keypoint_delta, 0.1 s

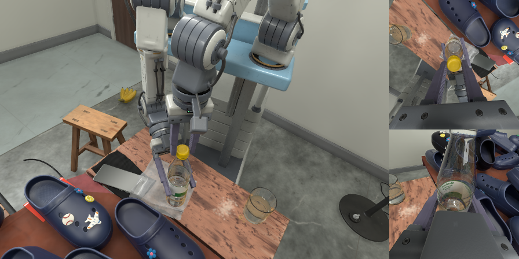R 29 531 318, 38 38 -84, -91 -1 -41, 55. L 23 398 335, -1 100 0, -97 -1 -25, 30. Camera 1382, 9 70 70, 99 -12 0

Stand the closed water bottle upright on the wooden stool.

R498500500499500501509501503 L499499501484500494519500502
